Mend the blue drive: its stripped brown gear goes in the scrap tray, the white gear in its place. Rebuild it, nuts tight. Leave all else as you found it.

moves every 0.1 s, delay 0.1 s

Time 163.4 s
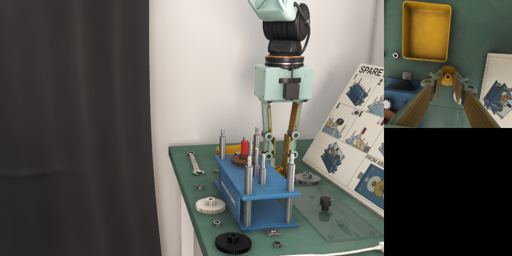C514 R556584492500600500598500518029e498443405

R500492500
R500482500
R500467500
R500458500
R498453498499500500500
R496451496
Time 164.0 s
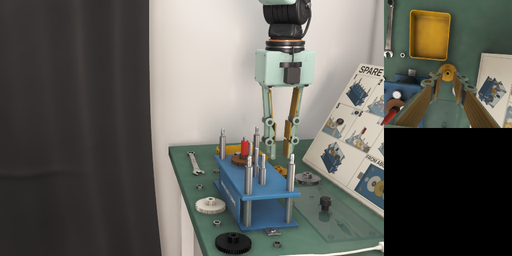C514 R556570492500600501598499518029e495433402

R489452488
R481453478
R471458468
R464466461
R462480458
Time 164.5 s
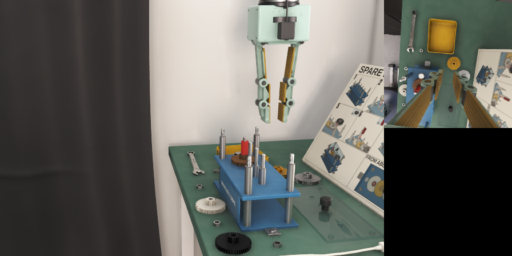C514 R547547482501600502598498518029e486406391

R463491458
R470506466
R478517475
R488529486
R494537494
